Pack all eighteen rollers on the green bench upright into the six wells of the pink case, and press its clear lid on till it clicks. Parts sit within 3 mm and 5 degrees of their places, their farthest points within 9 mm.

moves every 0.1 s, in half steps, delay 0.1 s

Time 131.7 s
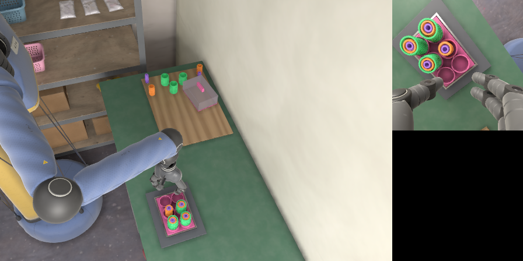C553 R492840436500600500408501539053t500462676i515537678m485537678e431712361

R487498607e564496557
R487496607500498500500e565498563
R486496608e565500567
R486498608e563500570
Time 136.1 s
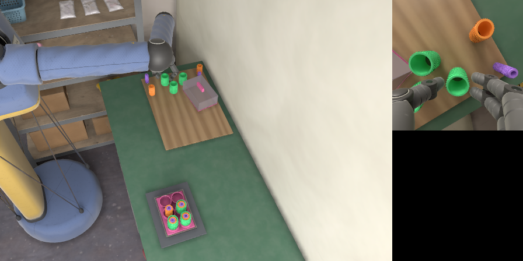C553 R477854607500600500405500532049t500463677i515535678m485535678e476726507

hold
Rt500506499i500495500m500496500
hold
Rt500506500i500495500m500496500
Rt500505500i500495500m500496500
Rt500504500i500495500m500496500
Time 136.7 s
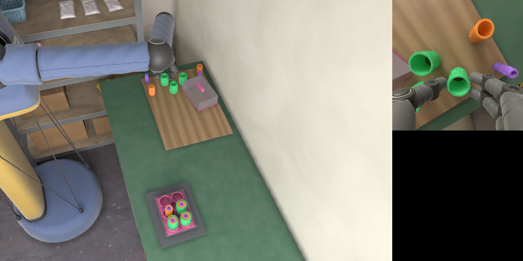C553 R477854607500600500405500532038t500470677i515530678m485531678e476726507

Rt500499500i500501500m500496500
Rt500508498i500495499m500495499
Rt500517494i500488496m500490497
Rt500521493i500485496m500487496
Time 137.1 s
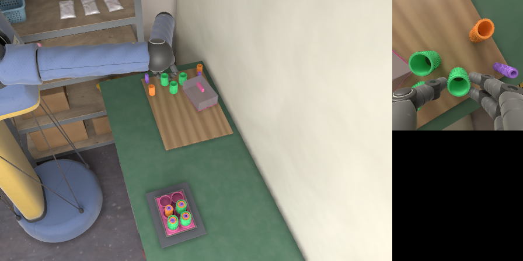C553 R477854607500600500405500532034t500472676i515529678m485529678e476726507

Rt500515495i500488497m500489497
R497486501t500516495i500487496m500488496
R497468501m500487496
R497448501i500486496
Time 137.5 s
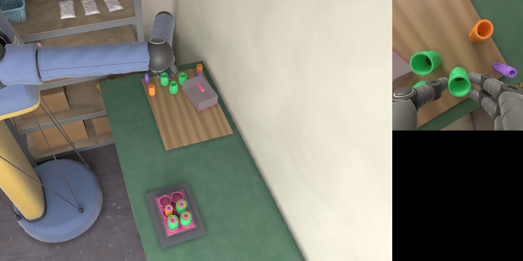C553 R477851607500600500405500532033t500473676i515528678m485529678e476724507

R496434502t500517494e503452499
R500428493m500486496e504424500
R499430478t500519494i500485496m500485496e506428483
R502446450t500520493i500484495m500484495e511454451
